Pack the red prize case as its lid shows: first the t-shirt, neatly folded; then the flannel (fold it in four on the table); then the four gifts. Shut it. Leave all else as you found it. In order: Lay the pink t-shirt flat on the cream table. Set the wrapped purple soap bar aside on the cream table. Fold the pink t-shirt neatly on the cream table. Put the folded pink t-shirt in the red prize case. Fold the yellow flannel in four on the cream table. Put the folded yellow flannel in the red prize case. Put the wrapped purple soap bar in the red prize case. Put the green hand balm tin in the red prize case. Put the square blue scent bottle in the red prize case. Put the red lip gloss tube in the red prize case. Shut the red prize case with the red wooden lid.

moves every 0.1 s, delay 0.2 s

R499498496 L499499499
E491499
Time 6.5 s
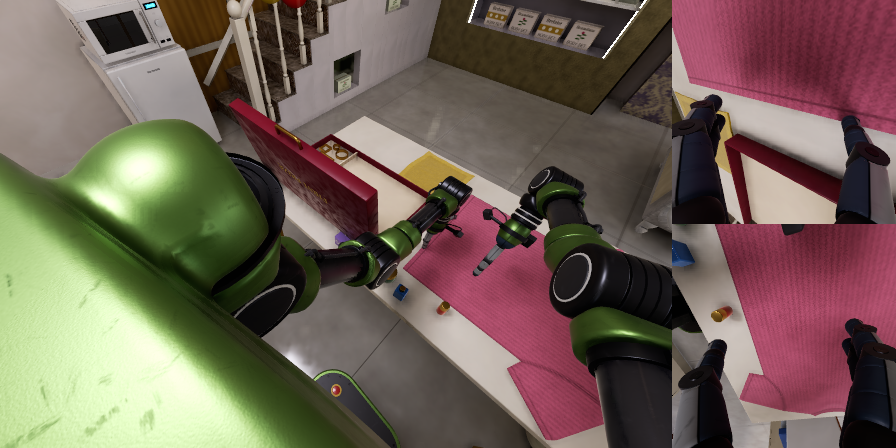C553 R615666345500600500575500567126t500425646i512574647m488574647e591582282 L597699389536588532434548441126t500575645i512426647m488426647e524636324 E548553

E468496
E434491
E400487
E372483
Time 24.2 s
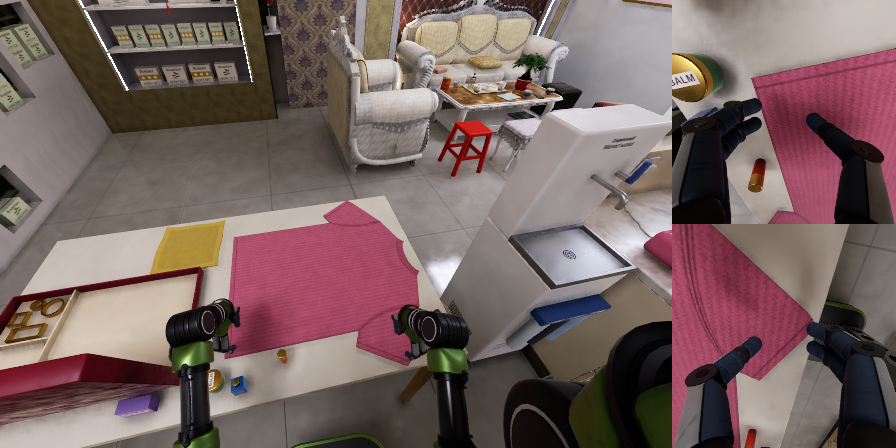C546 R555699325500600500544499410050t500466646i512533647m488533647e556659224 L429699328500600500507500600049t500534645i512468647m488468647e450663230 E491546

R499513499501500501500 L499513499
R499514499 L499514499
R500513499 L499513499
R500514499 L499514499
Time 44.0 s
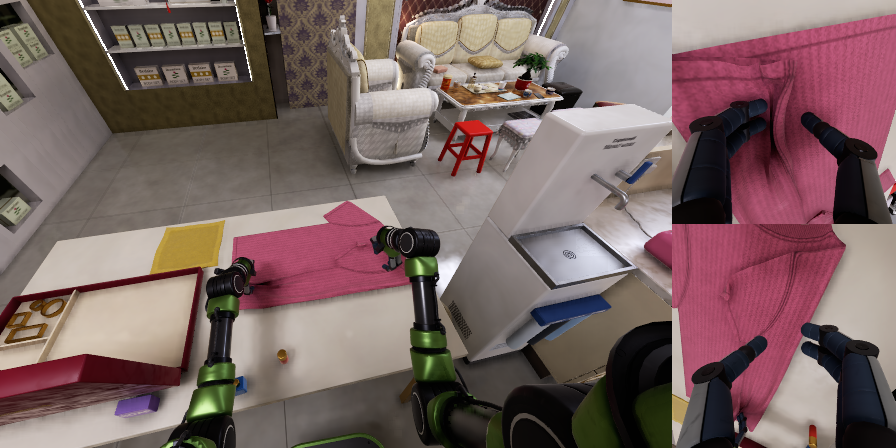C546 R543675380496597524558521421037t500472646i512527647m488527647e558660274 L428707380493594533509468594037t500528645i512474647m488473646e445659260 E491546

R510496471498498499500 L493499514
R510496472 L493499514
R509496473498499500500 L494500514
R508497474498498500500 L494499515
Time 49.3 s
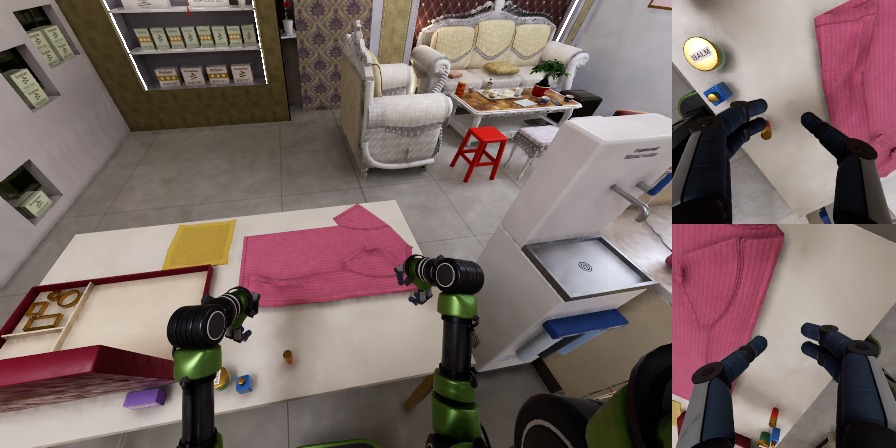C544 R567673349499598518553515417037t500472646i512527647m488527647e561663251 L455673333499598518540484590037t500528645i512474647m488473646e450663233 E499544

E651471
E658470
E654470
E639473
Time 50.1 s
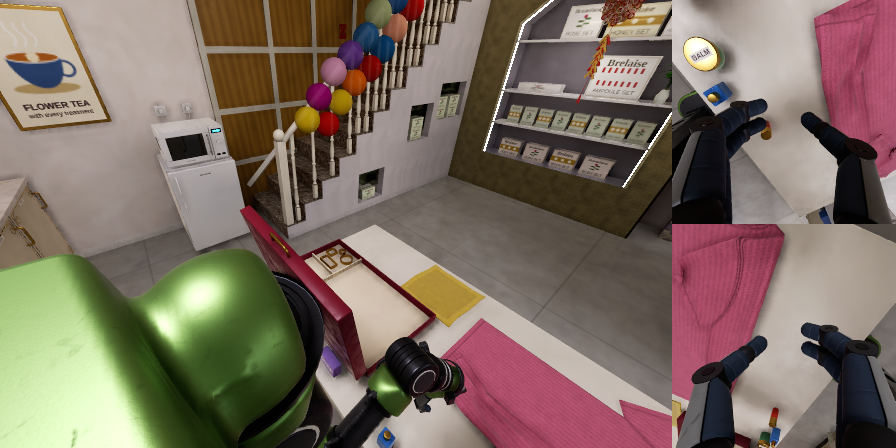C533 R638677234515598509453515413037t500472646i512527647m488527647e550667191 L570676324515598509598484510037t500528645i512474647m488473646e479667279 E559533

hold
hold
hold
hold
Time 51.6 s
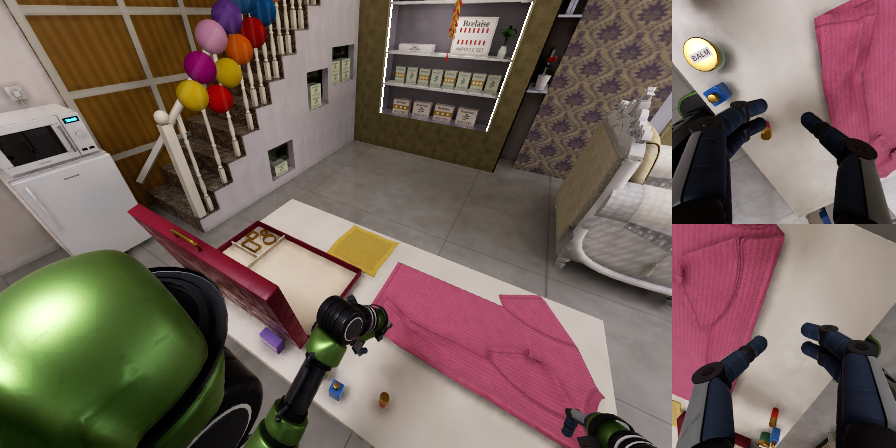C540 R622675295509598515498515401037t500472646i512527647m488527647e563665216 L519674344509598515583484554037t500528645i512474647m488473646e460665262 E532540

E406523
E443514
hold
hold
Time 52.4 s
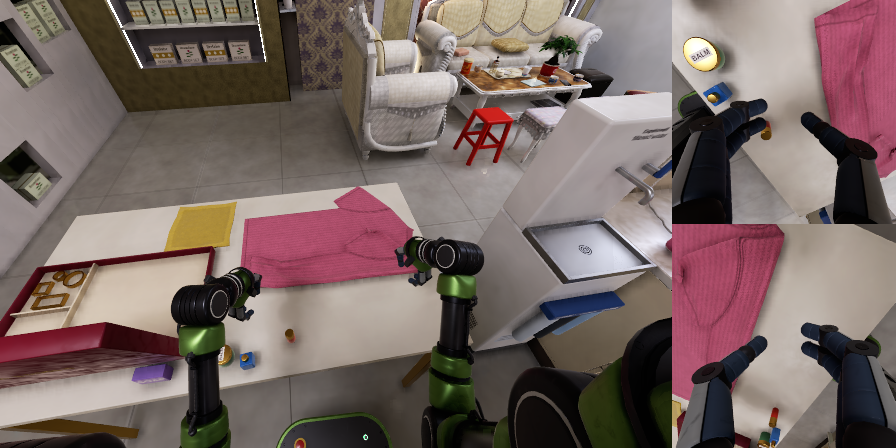C549 R558672354498598518559515421037t500472646i512527647m488527647e560662256 L448671330498598517533484593037t500528645i512474647m488473646e450662229 E494549

hold
B495502500
B486505500
B474510500
L499498495500500500500 B464514500
B454517500
B447520500
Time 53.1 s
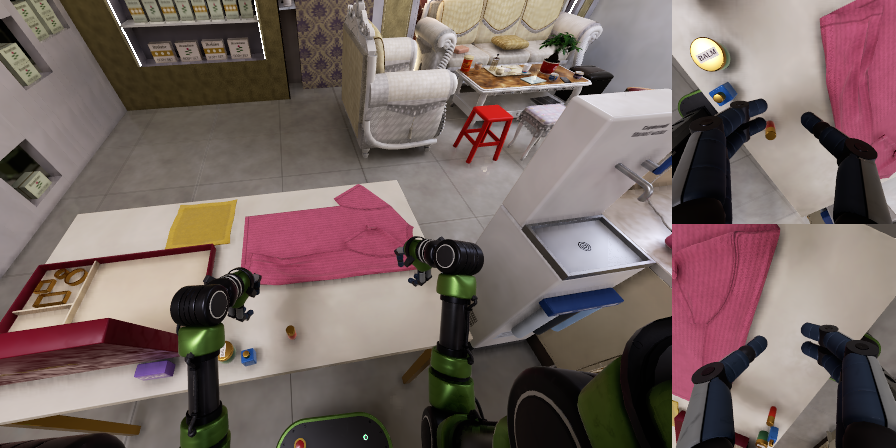C549 R558672353498599517559515421037t500472646i512527647m488527647e559662253 L447671329498599517533485593037t500528645i512474647m488473646e449661226 E494549

B441522501
B437524501
B435525500
B434525500
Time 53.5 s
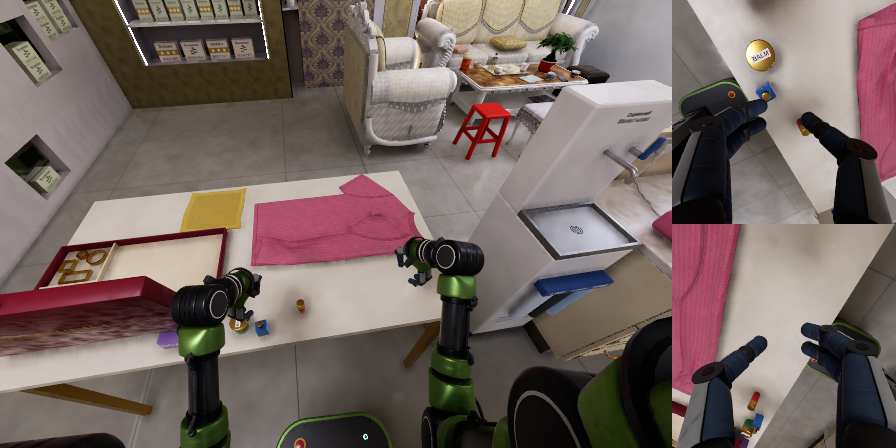C549 R558671354498598518559515421037t500472646i512527647m488527647e560662255 L448671330498599517533485593037t500528645i512474647m488473646e450662229 E494549

B435525500
B438523501
B443522500
B449519500
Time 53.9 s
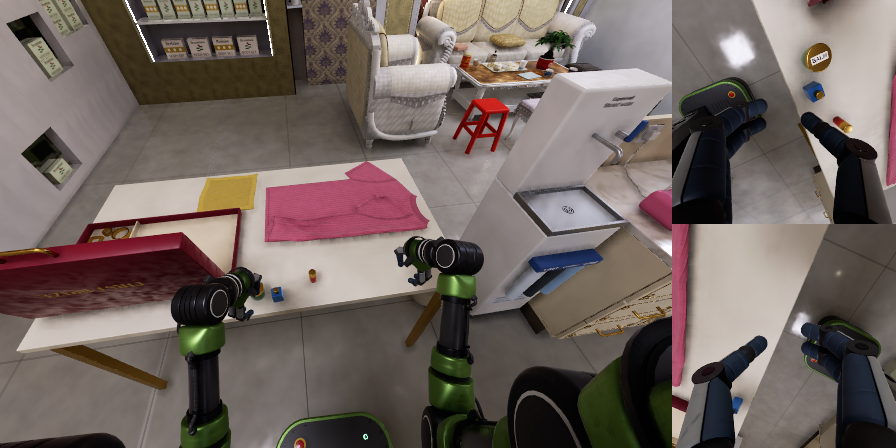C549 R558671354498598518559515421037t500472646i512527647m488527647e559662253 L448671330498599517533485593037t500528645i512474647m488473646e449662227 E494549

B457517500
B466513500
B476509500
B487504500
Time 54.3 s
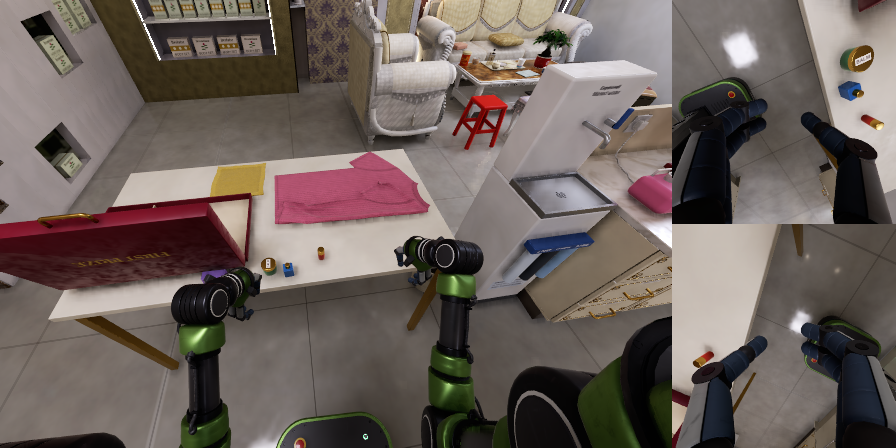C549 R558671355498598518559516421037t500472646i512527647m488527647e560662257 L448671331498598517533484593037t500528645i512474647m488473646e450662231 E494549

B496503501
B500507500
B501516500
B500525499
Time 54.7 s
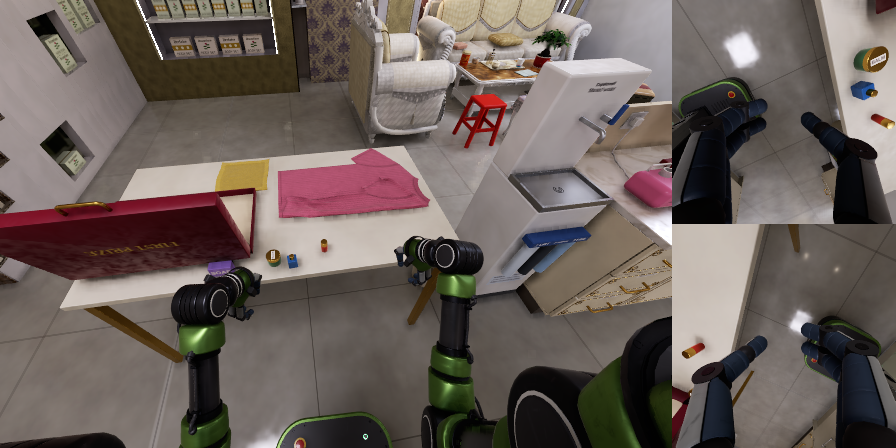C549 R558671355498598518559516421037t500472646i512527647m488527647e559662257 L448671331498598517533484593037t500528645i512474647m488473646e449662230 E494549

B500533500
B499541500
B500549500
B500555499
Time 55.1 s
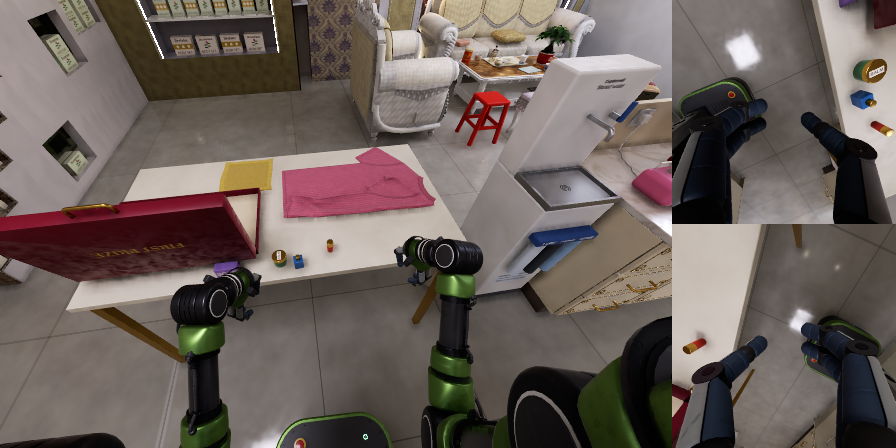C549 R558672354498598518559515421037t500472646i512527647m488527647e557662255 L447671330498599517533485593037t500528645i512474647m488473646e447662229 E494549

B500560499
B500564500
B500568500
B500572500
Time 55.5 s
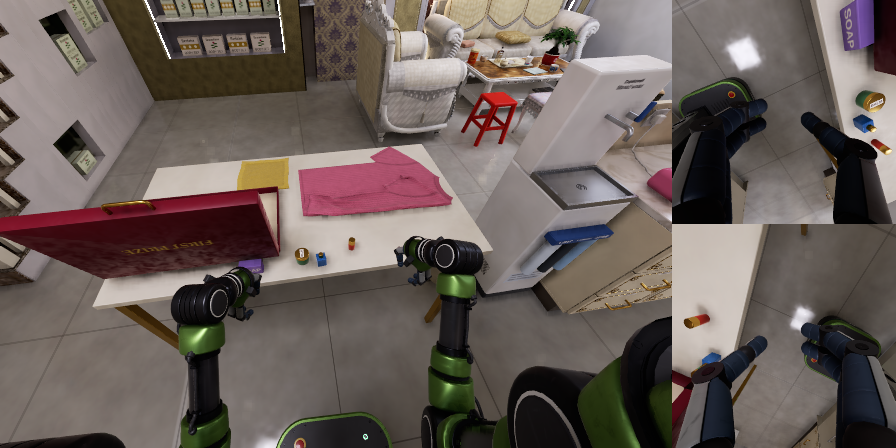C549 R558672354498598518559515421037t500472646i512527647m488527647e559662256 L447671330498599517533485593037t500528645i512474647m488473646e449662229 E494549

B500574499
B500575499
B500574499
B500573500
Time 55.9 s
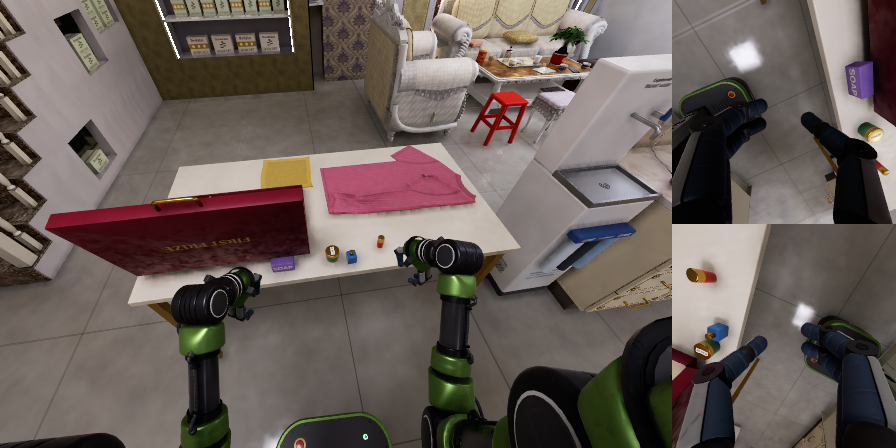C549 R558672354498598518559515421037t500472646i512527647m488527647e559662256 L448671330498599517533485593037t500528645i512474647m488473646e450662229 E494549

B500571500
B500568500
B500564499
B500559499
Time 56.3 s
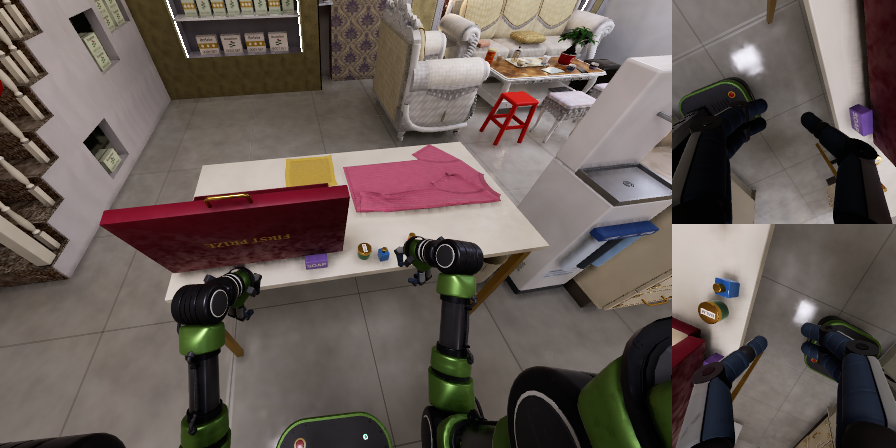C549 R558672354498598518559515421037t500472646i512527647m488527647e560662256 L448671330498599517533485593037t500528645i512474647m488473646e450662229 E494549

B500554500
B500547500
B500539500
B500531500
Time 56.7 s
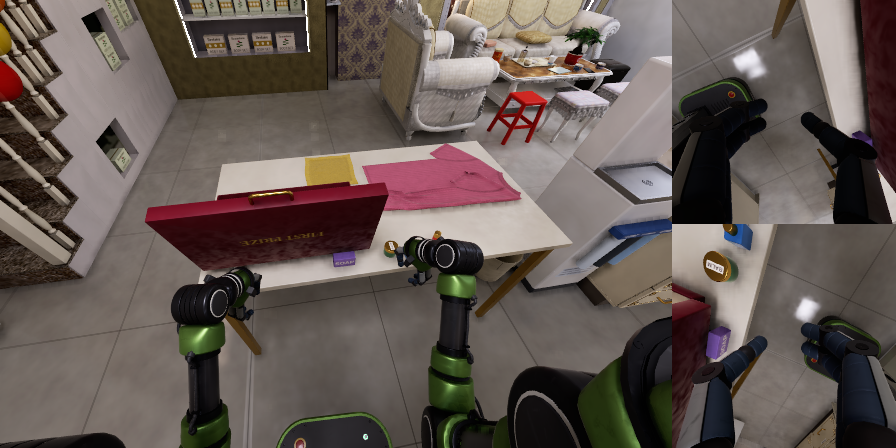C549 R559671354498598518559515421037t500472646i512527647m488527647e561662256 L448671330498599517533485593037t500528645i512474647m488473646e451662230 E494549

B500523500
B500515500
hold
hold
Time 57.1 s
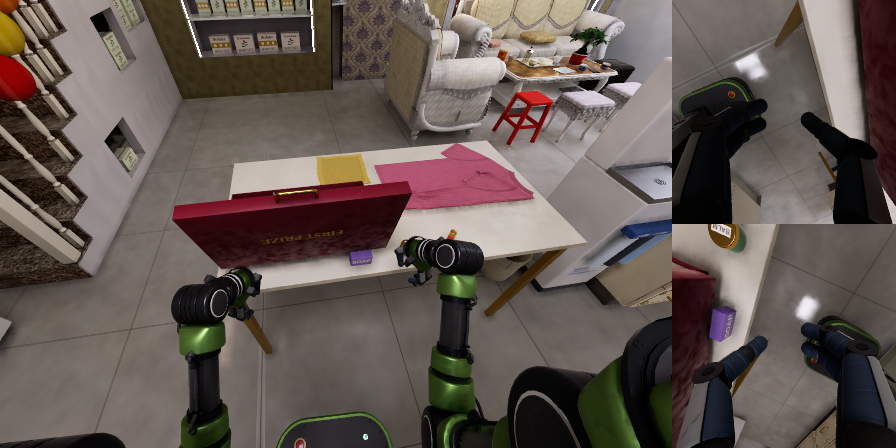C549 R559671354498598518559515421037t500472646i512527647m488527647e561662256 L448671330498599517533485593037t500528645i512474647m488473646e451662230 E494549

hold
hold
hold
hold
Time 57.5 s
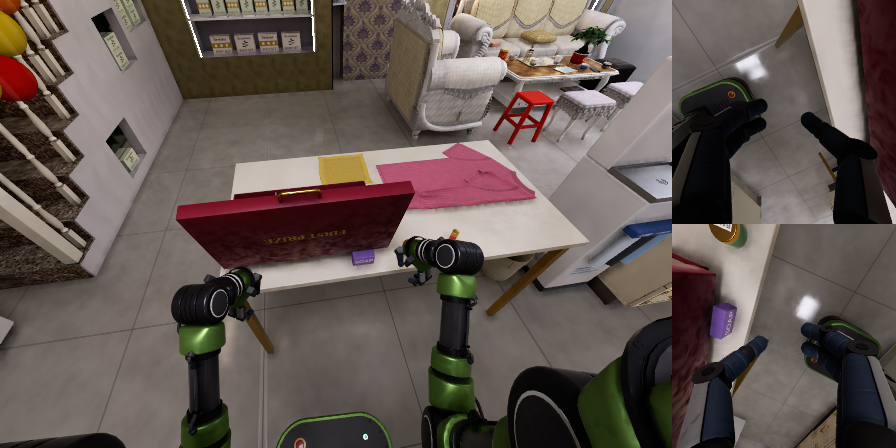C549 R558672354498598518559515421037t500472646i512527647m488527647e560662256 L448671330498599517533485593037t500528645i512474647m488473646e450662229 E494549

R494501499503497498500t500496500i500503500m500504500
R489504498505494497500t500488500i500512500m500512500
R485507498508491495500t500480500i500520500m500520500
R483507498509490495500t500475500i500526500m500525500
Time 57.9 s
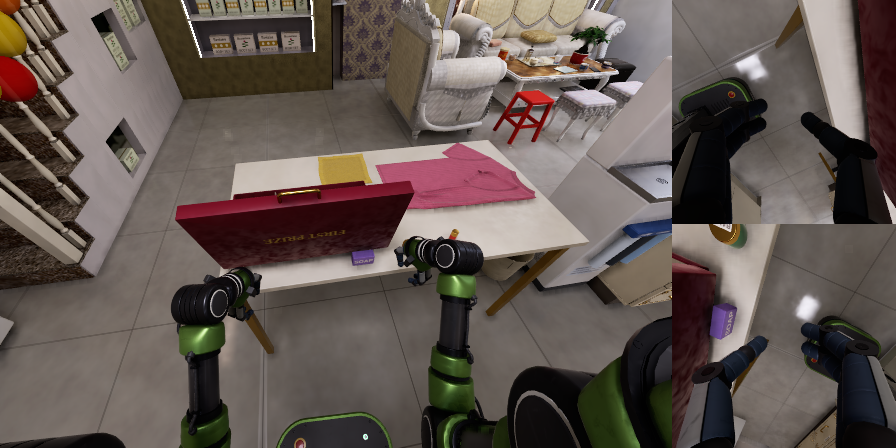C549 R558672354498598518559515421038t500472646i512527647m488527647e560662256 L448671330498599517533485593037t500528645i512474647m488473646e450662229 E494549

R483508499509490494500t500472500i500528500m500528500
R483508500509490495500t500478499i500522499m500522499
R484508500509490494500m500514499
R484508500509490495500
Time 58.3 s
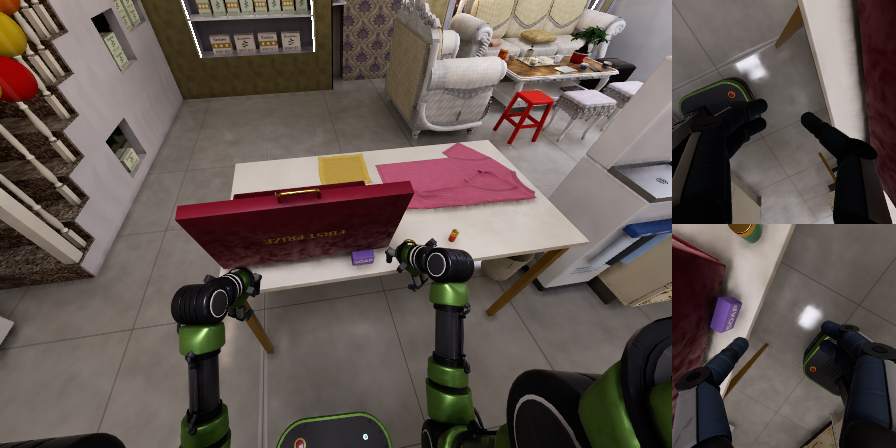C549 R553674354501597526567518428090t500446646i512553647m488552647e559662250 L448671330498599517533485593037t500528645i512474647m488473646e450662230 E494549

R484508500509490495500i500502500m500502500
R484508501509490495500
R485508501509490494500
R486509502510490494500
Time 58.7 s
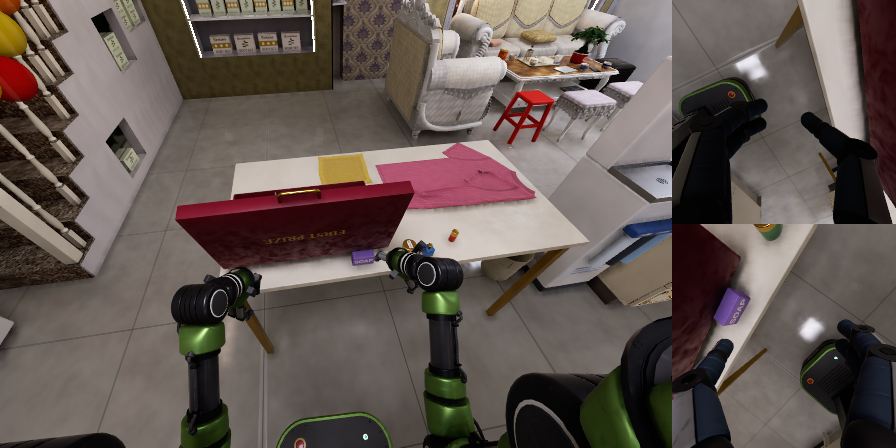C549 R548677355504593536576521439116t500433645i512566646m488566646e559662244 L448671330498599517533485593037t500528645i512474647m488473646e450662230 E494549

R487509502510489494500
R487509502509489495500
R488509502509489495500
R489509503509490495500
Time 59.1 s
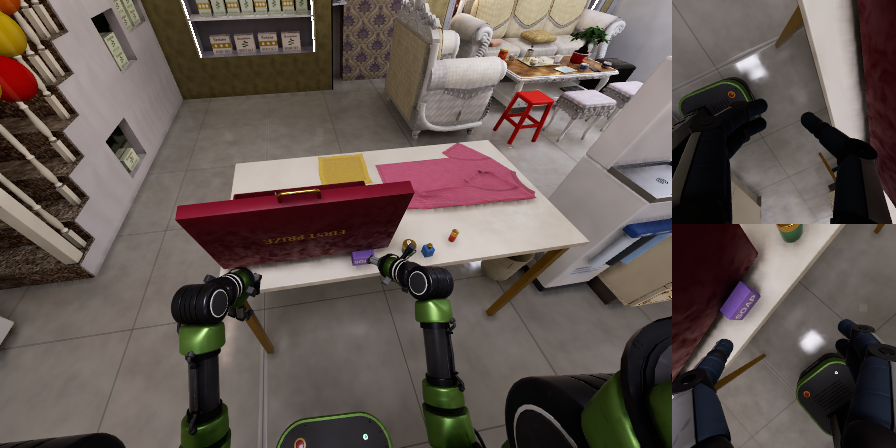C549 R544679356505589544583521448116t500433645i512566647m488566647e559662241 L448671330498599517533485593037t500528645i512474647m488473646e450662230 E494549

R489509503509490494500
R490509503509490494500
R490509504509490494500
R491509504510490495500
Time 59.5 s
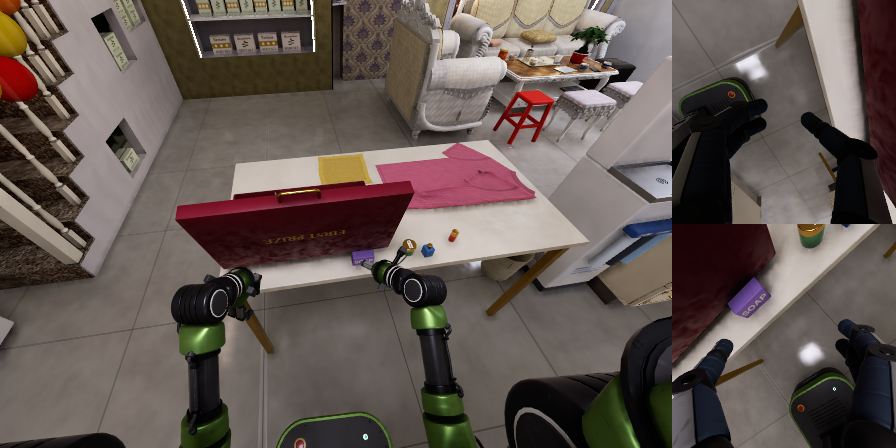C549 R541682357505585553589520459116t500433645i512566647m488566647e560661238 L448671330498599517533485593037t500528645i512474647m488473646e450662230 E494549

R491509505509490495500
R491510505509490495500
R491509506509489494500
R491510506509489494500
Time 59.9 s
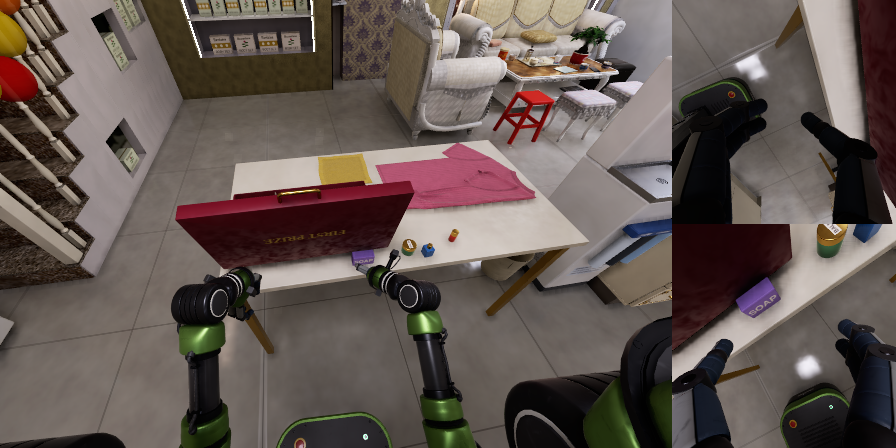C549 R538685359504579561594518471116t500433645i512566647m488566647e560661235 L448671330498599517533485593037t500528645i512474647m488473646e450662230 E494549

R492509507510489494500
R492510508509490495500
R493510508509490495500
R493510509509490495500
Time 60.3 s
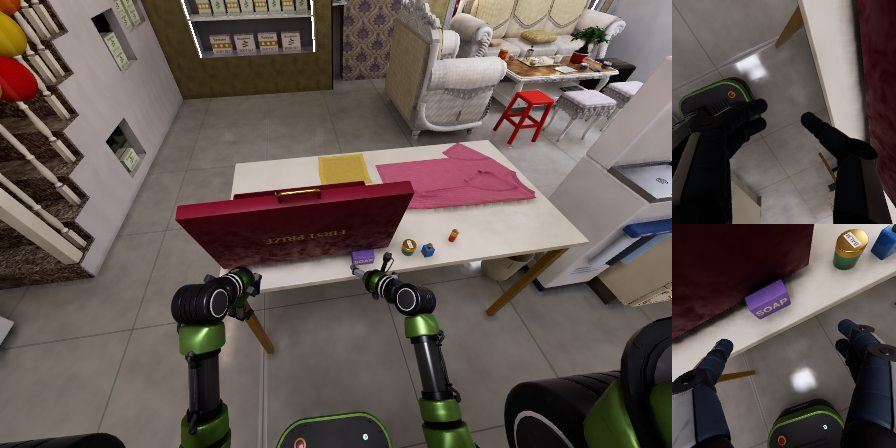C549 R535687361501573568598514483116t500433645i512566647m488566647e561661235 L448671330498599517533485593037t500528645i512474647m488473646e450662230 E494549

R493510509509490494500
R493510510510490494500
R494510510509490494500
R495510511509490495500
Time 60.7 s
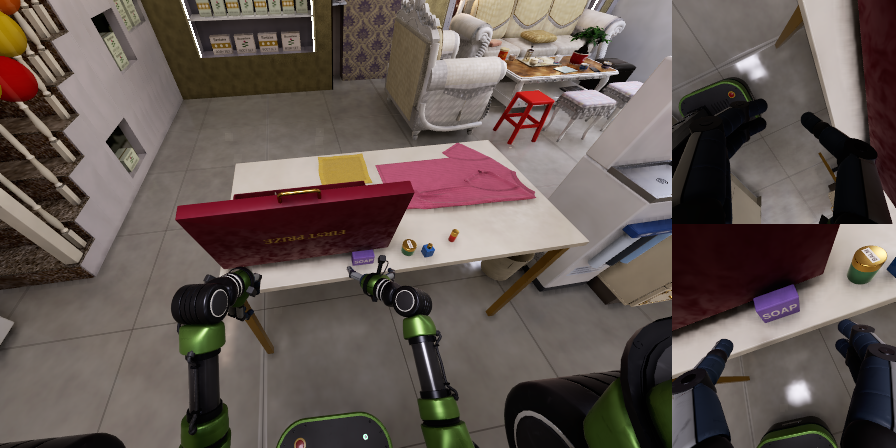C549 R533690364498566575599510495116t500433645i512566647m488566647e560661236 L448671330498599517533485593037t500528645i512474647m488473646e450662230 E494549

R495510511509489495500
R495510511509490495500
R497507507507492496500
hold
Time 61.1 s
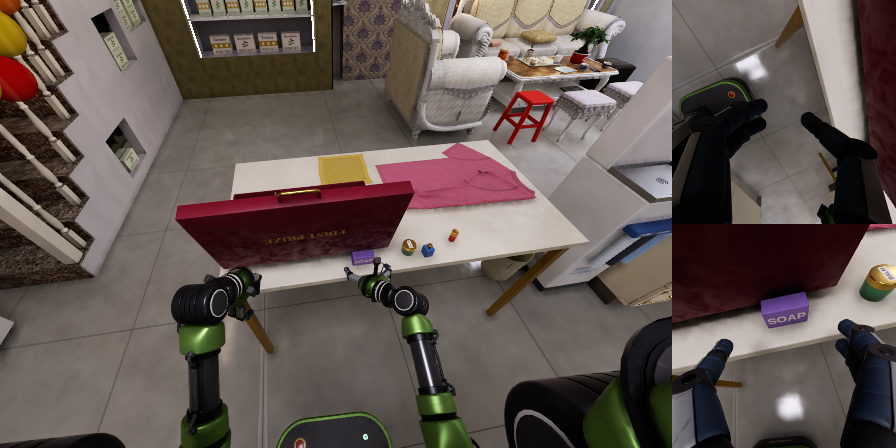C549 R531694368493559580600504506116t500433645i512566647m488566647e560661238 L448671330498599517533485593037t500528645i512474647m488473646e450662230 E494549

R500501501
hold
hold
hold
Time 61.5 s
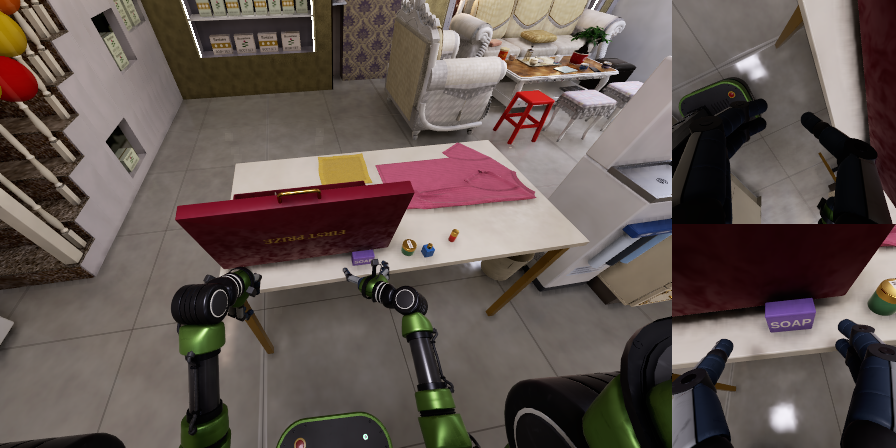C549 R530695370489554583599500513116t500433645i512566647m488566647e560662240 L448671330498599517533485593037t500528645i512474647m488473646e450662230 E494549

R502502506
R504506513
R505508519500499500500
R505510521
R504510521
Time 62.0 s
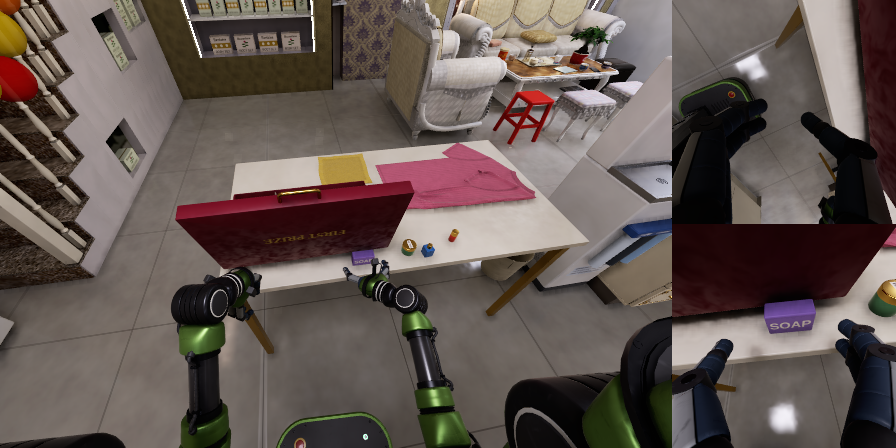C549 R530696372489554583599500513116t500433645i512566647m488566647e560662241 L448671330498599517533485593037t500528645i512474647m488473646e450662230 E494549

R504510520500499500500
R502509519
R501509517500499500500
R499509517
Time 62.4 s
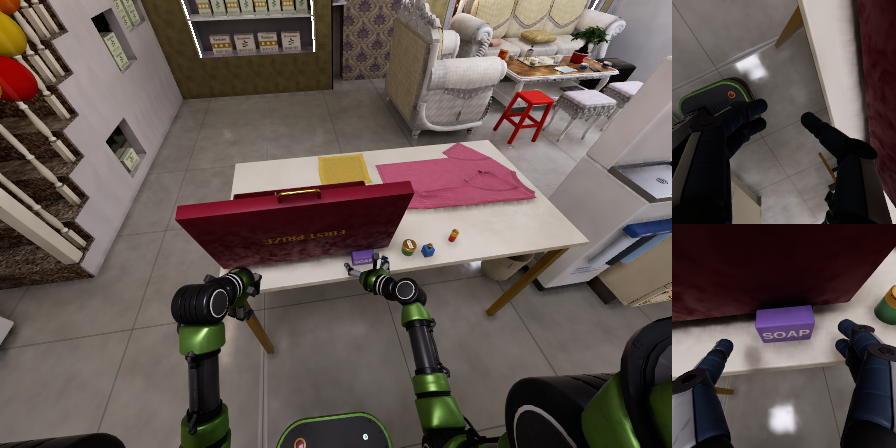C549 R532699378488554583599500514116t500433645i512566647m488566647e559662248 L448671330498599517533485593037t500528645i512474647m488473646e450662229 E494549

R498510516
R498510516
R498510515
R498509514
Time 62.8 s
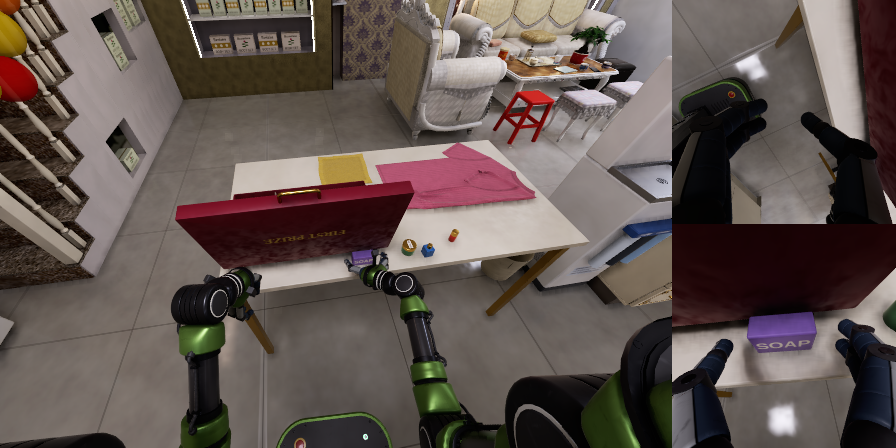C549 R532702384488554583599500515116t500433645i512566647m488566647e559662254 L448671330498599517533485593037t500528645i512474647m488473646e450662229 E494549

R498509513
R498506509
hold
hold
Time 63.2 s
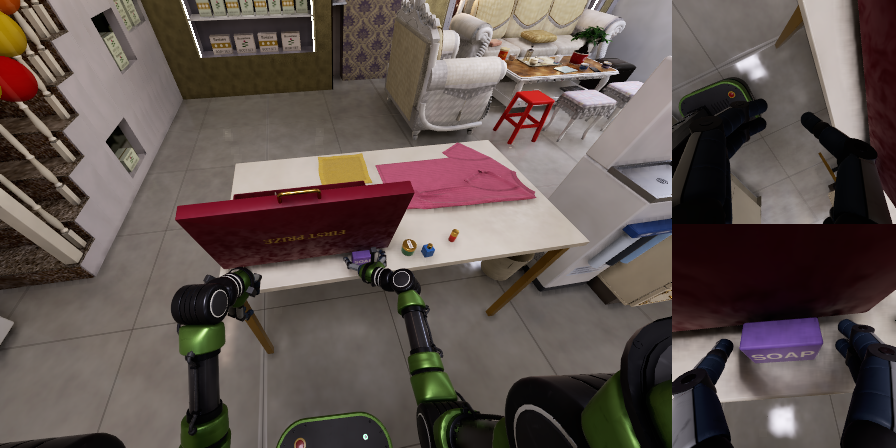C549 R531705388488554583599500515116t500433645i512566647m488566647e559662259 L448671330498599517533485593037t500528645i512474647m488473646e450662229 E494549

hold
hold
Rt500505500i500495500m500495500
hold
Rt500505500i500495500m500495500
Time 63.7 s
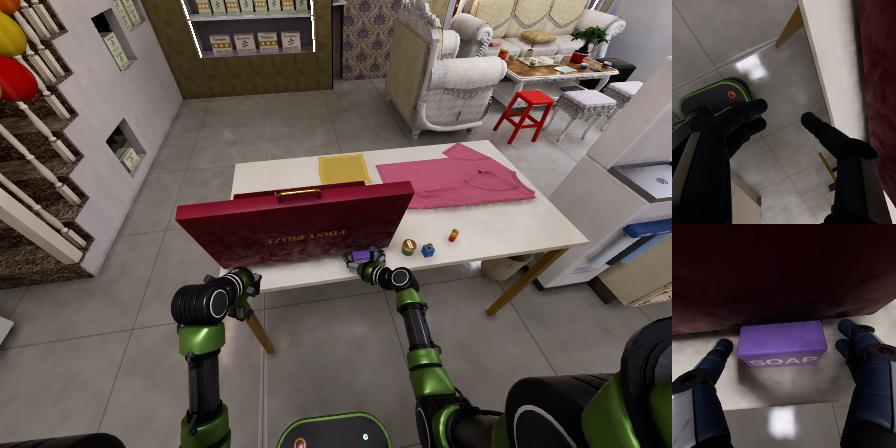C549 R531706390488554583599500515115t500434645i512565647m488565647e559661261 L448671330498599517533485593037t500528645i512474647m488473646e450662229 E494549

Rt500505500i500495500m500495500
Rt500505500i500495500m500495500
Rt500505500i500495500m500495500
Rt500505500i500495500m500495500
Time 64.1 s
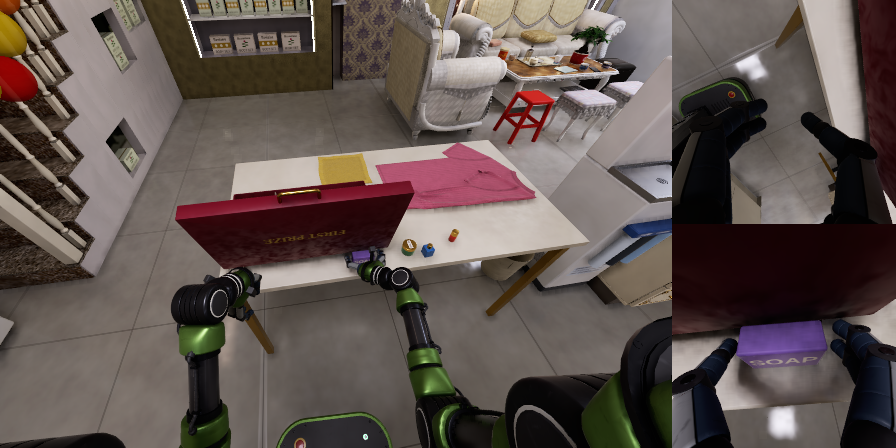C549 R531706390488554583599500515103t500440645i512559647m488559647e559661261 L448671330498599517533485593037t500528645i512474647m488473646e450662229 E494549

Rt500505500i500495500m500495500
Rt500505500i500495500m500495500
Rt500505500i500495500m500495500
Rt500505500i500495500m500495500
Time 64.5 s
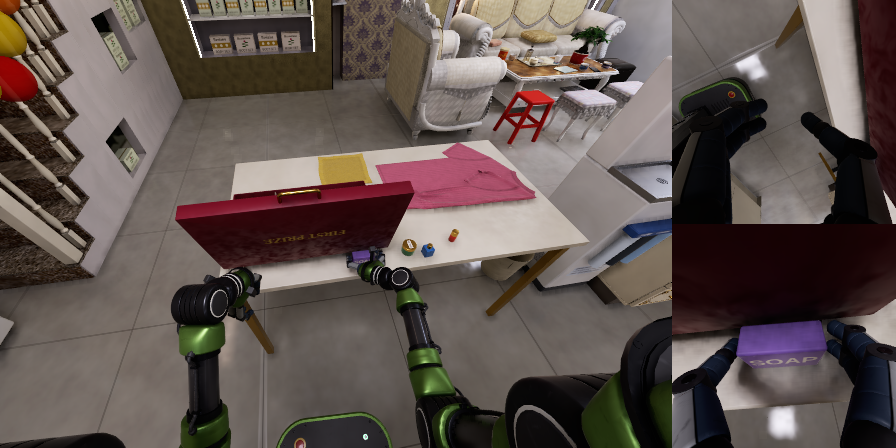C549 R531706390488554583599500515090t500446645i512553647m488553646e559661261 L448671330498599517533485593037t500528645i512474647m488473646e450662229 E494549

Rt500505500i500495500m500495500
Rt500505500i500495500m500495500
Rt500500501i500495500m500495500
Rt500499500i500495500m500495500
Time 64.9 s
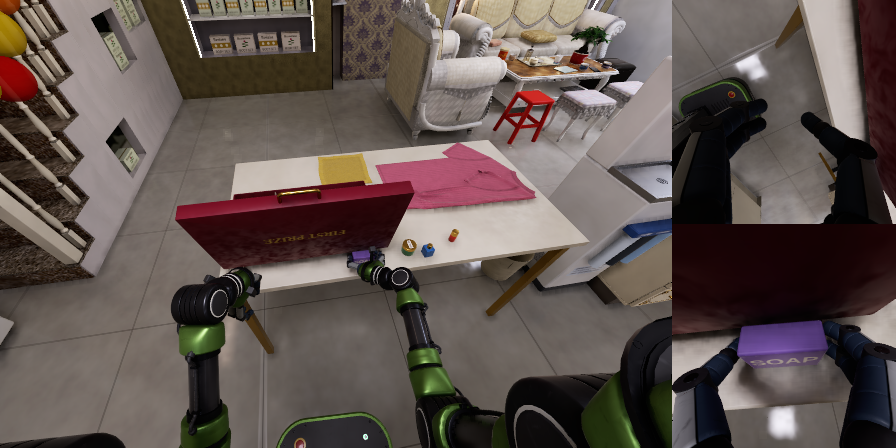C549 R531706390488554583599500515080t500451645i512548647m488548646e559661261 L448671330498599517533485593037t500528645i512474647m488473646e450662229 E494549

Rt500503500i500498500m500498500
Rt500509499i500498500m500498500
Rt500513499i500496500m500496500
Ri500494500m500494500
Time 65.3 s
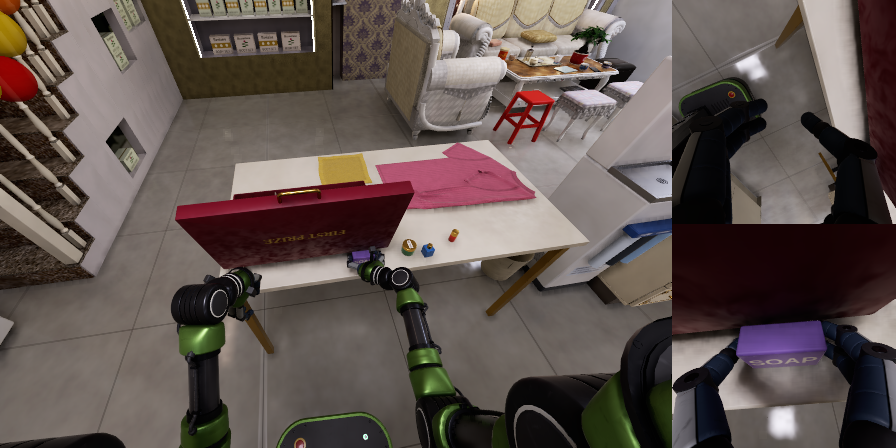C549 R531706390488554583599500515078t500451645i512545647m488545646e559661261 L448671330498599517533485593037t500528645i512474647m488473646e450662229 E494549

Ri500492500m500491500
Ri500491500
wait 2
R500498498
R500497496
R501494493
R501492490
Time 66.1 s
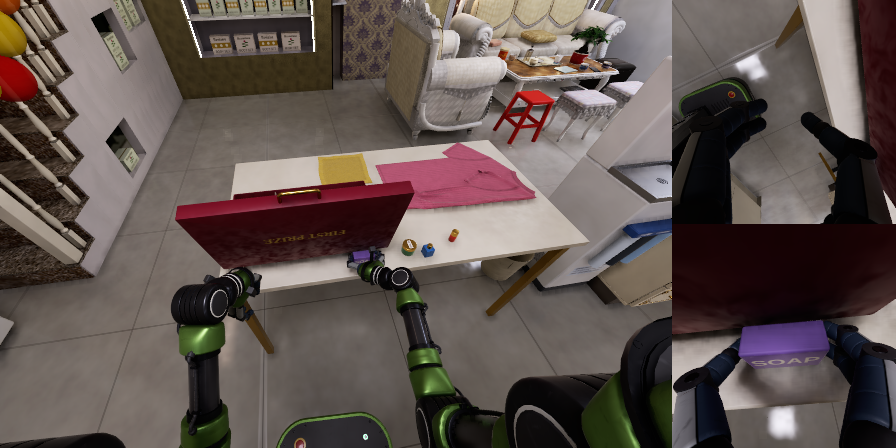C549 R531706390488554583599500515076t500454645i512546647m488546646e559661261 L448671330498599517533485593037t500528645i512474647m488473646e450662229 E494549

R502490488
R502489484
R503487479
R504485474
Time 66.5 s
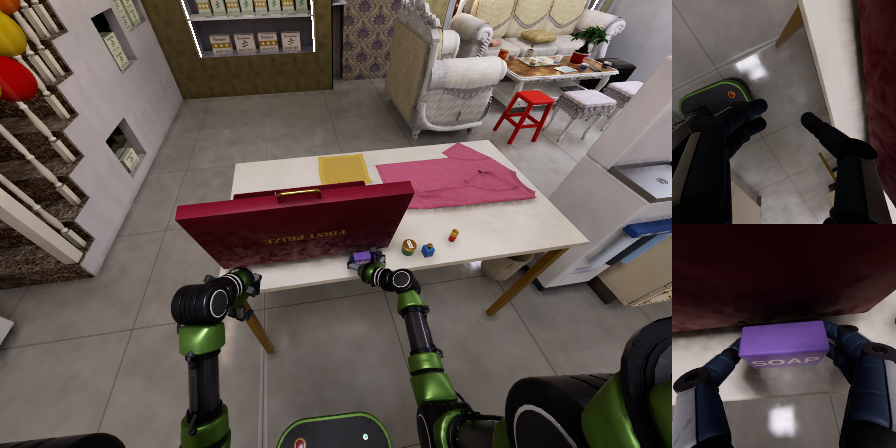C549 R531704387488555583599500515076t500454645i512546647m488546646e559662258 L448671330498599517533485593037t500528645i512474647m488473646e450662229 E494549

R507483465
R509480459
R511479453
R512477451
